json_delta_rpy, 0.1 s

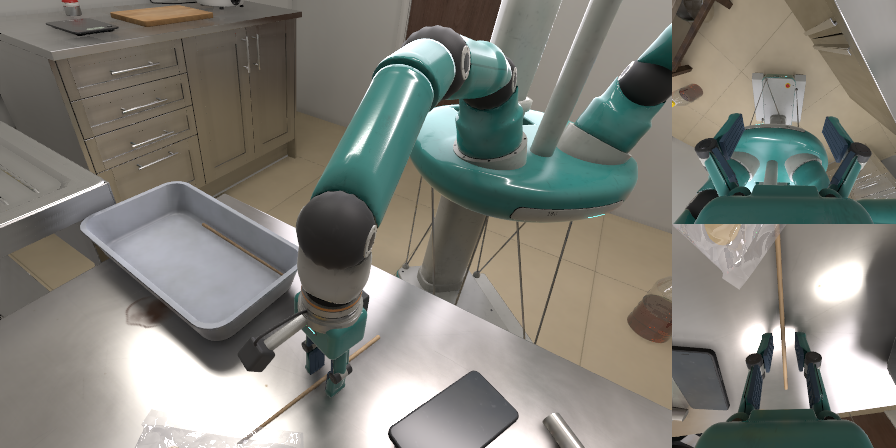R 503 -598 16, 0 0 -100, -87 -50 0, 28. L 438 -37 279, 0 0 -100, 0 -100 0, 96. Camera 769 -666 465, -77 19 -61, 20 98 6

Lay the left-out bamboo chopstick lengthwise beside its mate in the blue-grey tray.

{}
